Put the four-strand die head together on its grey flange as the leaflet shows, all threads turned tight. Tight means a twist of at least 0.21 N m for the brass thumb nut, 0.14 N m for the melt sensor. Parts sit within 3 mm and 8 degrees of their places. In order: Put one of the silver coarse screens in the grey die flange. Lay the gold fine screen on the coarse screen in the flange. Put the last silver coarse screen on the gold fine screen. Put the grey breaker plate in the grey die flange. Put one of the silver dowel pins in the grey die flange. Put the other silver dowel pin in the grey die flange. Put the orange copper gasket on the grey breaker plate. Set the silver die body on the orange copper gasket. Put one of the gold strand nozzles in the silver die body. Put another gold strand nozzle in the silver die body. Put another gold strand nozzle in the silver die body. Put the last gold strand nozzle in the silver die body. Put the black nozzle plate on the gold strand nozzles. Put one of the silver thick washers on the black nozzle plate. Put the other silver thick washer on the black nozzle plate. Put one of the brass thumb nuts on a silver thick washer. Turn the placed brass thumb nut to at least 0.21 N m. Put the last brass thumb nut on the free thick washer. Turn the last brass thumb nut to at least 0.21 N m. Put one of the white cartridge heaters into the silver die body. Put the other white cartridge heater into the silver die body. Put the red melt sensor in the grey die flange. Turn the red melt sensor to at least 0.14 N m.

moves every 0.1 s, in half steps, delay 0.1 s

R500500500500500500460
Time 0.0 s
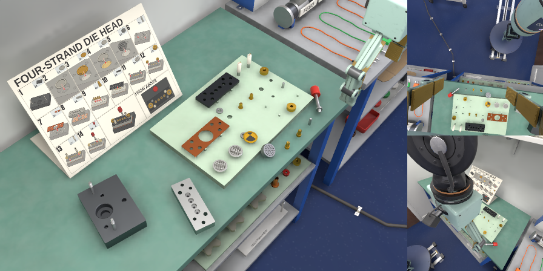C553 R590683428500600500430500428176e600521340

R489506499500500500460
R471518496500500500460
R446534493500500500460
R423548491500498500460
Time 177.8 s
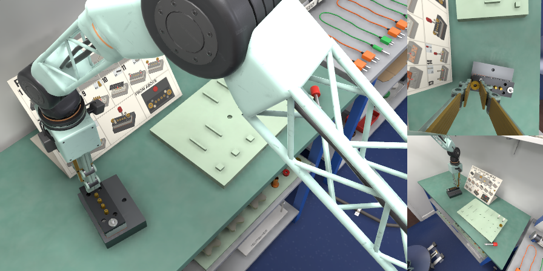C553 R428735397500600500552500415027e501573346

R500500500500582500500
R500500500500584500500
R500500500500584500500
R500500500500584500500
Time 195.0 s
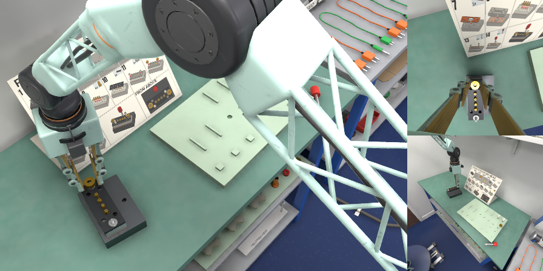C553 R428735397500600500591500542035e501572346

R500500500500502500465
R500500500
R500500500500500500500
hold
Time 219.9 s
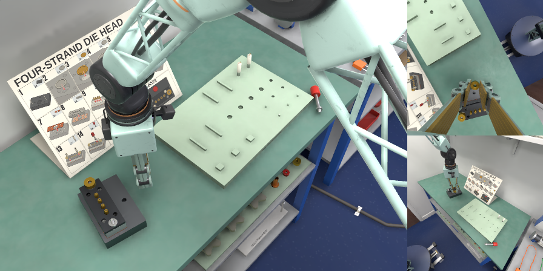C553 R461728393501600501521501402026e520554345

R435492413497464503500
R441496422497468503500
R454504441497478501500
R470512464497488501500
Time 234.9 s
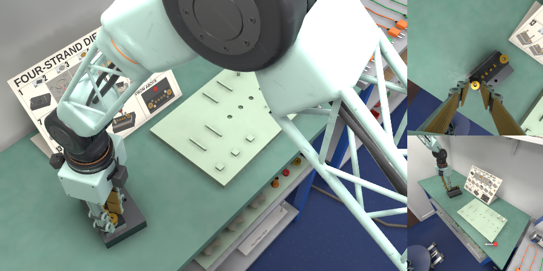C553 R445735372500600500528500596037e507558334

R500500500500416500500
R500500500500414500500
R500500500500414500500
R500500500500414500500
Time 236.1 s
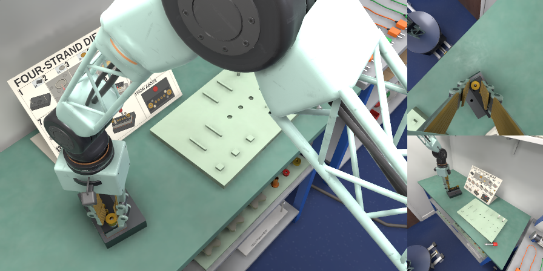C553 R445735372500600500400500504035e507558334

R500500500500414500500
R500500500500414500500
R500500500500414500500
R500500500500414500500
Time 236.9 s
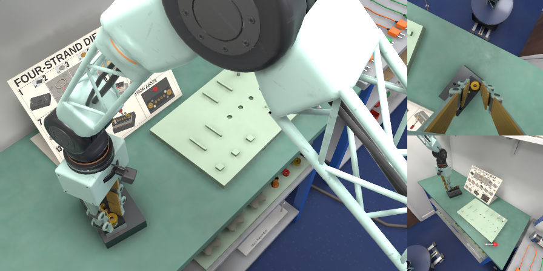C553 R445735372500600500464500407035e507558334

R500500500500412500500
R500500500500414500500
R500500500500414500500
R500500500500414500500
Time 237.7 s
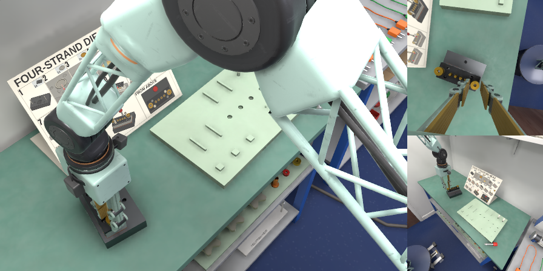C553 R445735372500600500577500437035e507558334

R500500500500414500500
R500500500500414500500
R500500500500414500500
R500500500500414500500
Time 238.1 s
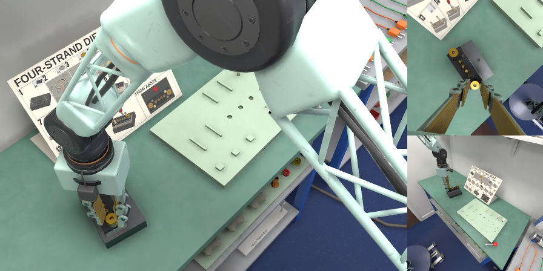C553 R445735372500600500600500494035e507558334

R500500500500414500500
R500500500500416500500
R500500500500442500500
R500500500500476500500
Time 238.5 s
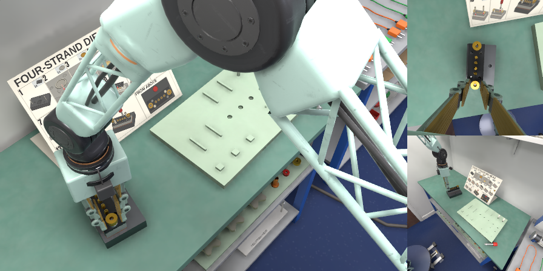C553 R445735372500600500585500553035e507558334

hold
R500500500500500500465
hold
hold
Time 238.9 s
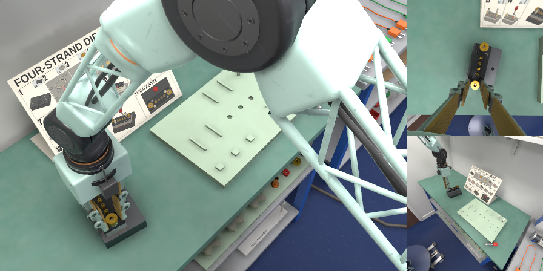C553 R445735372500600500578500562035e507558334

hold
R500500500500504500500
R500500500500530500500
R500500500500562500500
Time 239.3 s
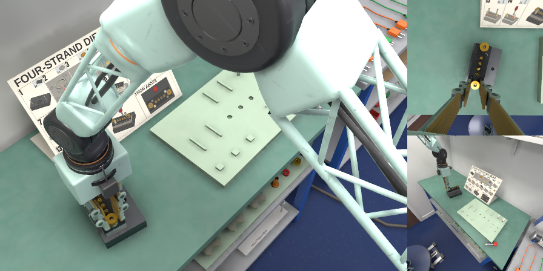C553 R445735372500600500579500562027e507558334

R500500500500580500500
R500500500500586500500
R500500500502586501500
R500500500502586501500
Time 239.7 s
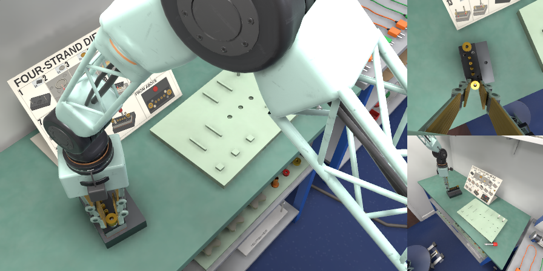C553 R445735372500600500599500515027e507558334

R500500500500586500500
R502500501497586501500
R502500501499586502500
R502500501502588501500
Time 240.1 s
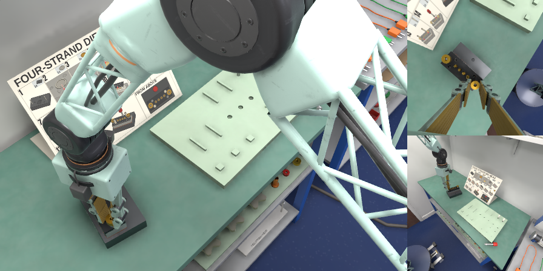C553 R445735372500600500589500455027e507558334

R502500501501586498500
R502500501500586500500
R502500501499586502500
R502500501500588500500
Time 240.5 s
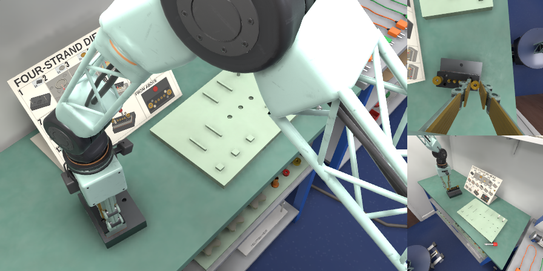C553 R444735372500600500546500411027e507558334

R502500501498588499500
R503500499498586499500
R503500499500586500500
R503500499500586500500
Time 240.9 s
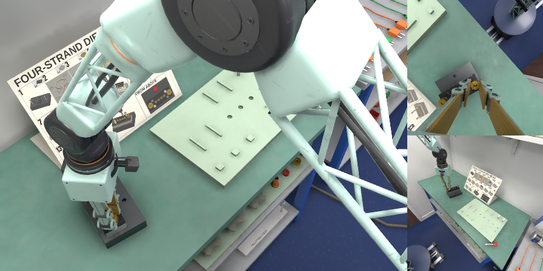C553 R444735372500600500484500401027e507558334

R503500499498588499500
R503500499498588499500
R503500499498586499500
R501500498500586500500
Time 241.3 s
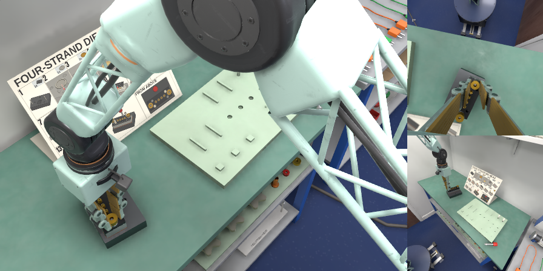C553 R445735372500600500429500429027e507558334

R501500498500586500500
R501500498500586500500
R501500498499586502500
R501500498497588501500
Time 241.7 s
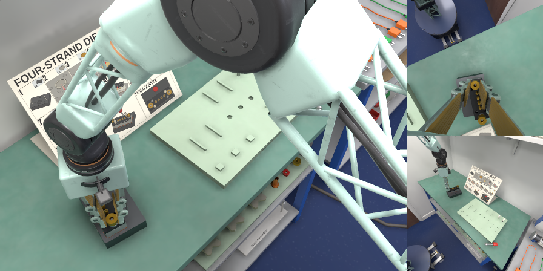C553 R445735372500600501401500483027e506558334

R501500498499586502500
R501500498499588502500
R501500498500588500500
R500500500498586499500
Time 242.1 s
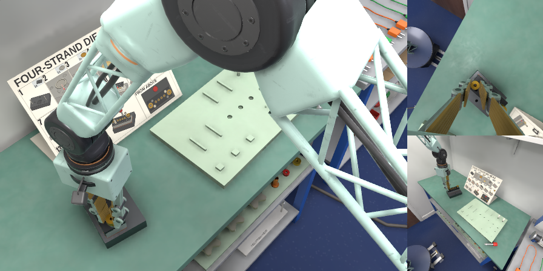C553 R445735372500600501410499544027e507558334

R501500498497586501500
R501500498499586502500
R500500500500586500500
R500500500501586498500
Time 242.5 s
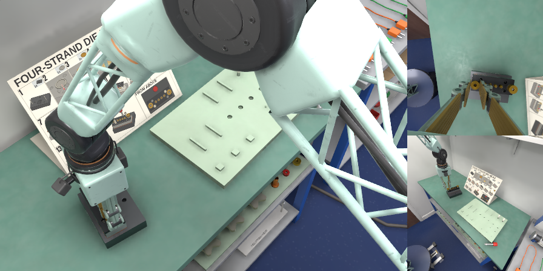C553 R445736372499600500454500589027e507558334

R500500500500586500500
R500500500499586502500
R500500500499570502500
R500500500500538500500
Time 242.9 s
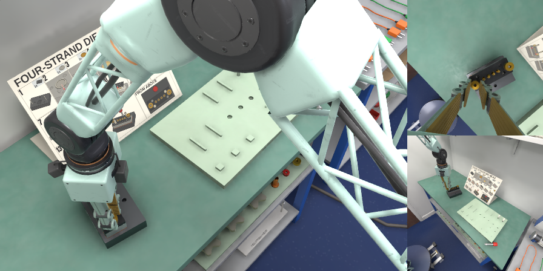C553 R445736372500600500514500599027e507558334

R500500500500512500500
hold
hold
R500500500500500500510
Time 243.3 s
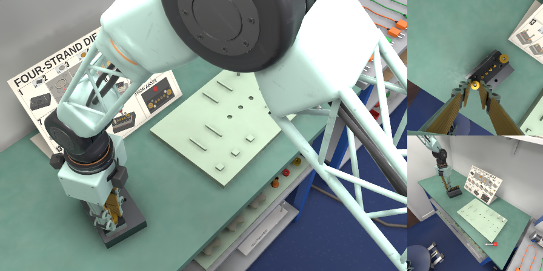C553 R445736372500600500531500595027e507558334

R500500500500500500508
hold
hold
R500500500500484500500
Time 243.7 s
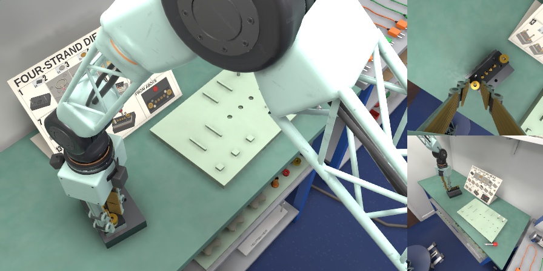C553 R445736372500600500531500595036e507558334

R500500500500452500500
R500500500500424500500
R500500500500414500500
R500500500500412500500
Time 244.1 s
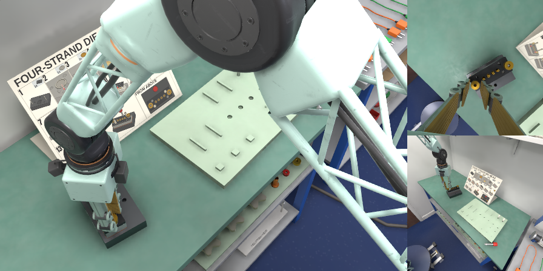C553 R445736372500600500501500600035e507558334

R500500500500414500500
R500500500500414500500
R500500500500414500500
R500500500500412500500
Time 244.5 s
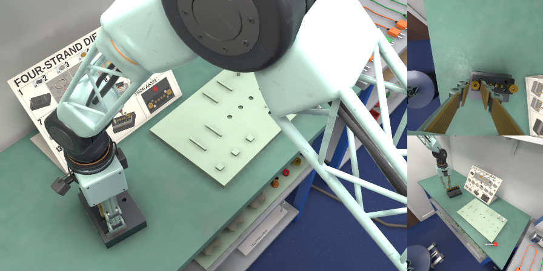C553 R445736372500600500442500582035e507558334

R500500500500412500500
R500500500500414500500
R500500500500414500500
R500500500500414500500
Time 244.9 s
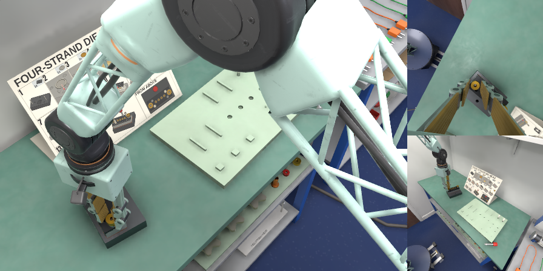C553 R445736372500600500405500532035e507558334

R500500500500414500500
R500500500501414498500
R500500500501414498500
R498500499500414500500
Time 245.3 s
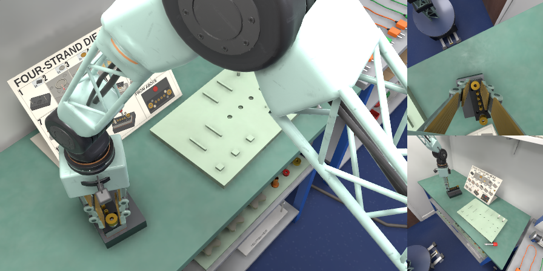C553 R445736372500600500404500471035e507558334

R500500500500414500500
R500500500500414500500
R500500500500414500500
R500500500500414500500
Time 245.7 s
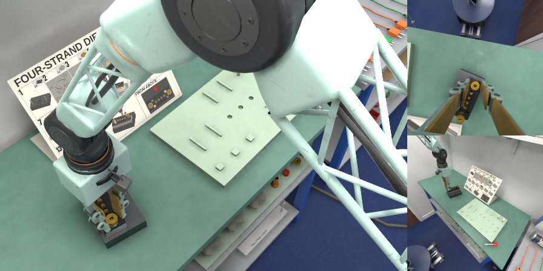C553 R445736372500600500440500420035e506558334

R500500500500414500500
R500500500500414500500
R500500500500414500500
R500500500500414500500
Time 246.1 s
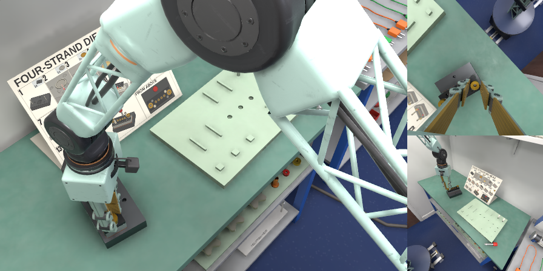C553 R445736372500600500498500400035e507558334

R500500500500414500500
R500500500500414500500
R500500500500414500500
R500500500500414500500
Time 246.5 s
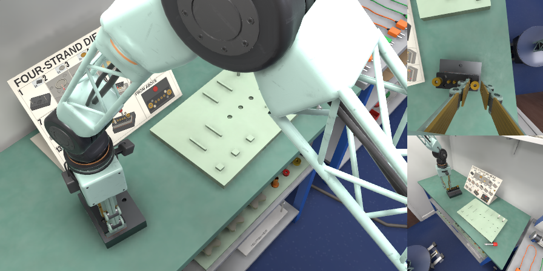C553 R445736372500600500557500418035e507558334

R500500500500414500500
R500500500500414500500
R500500500500414500500
R500500500500414500500
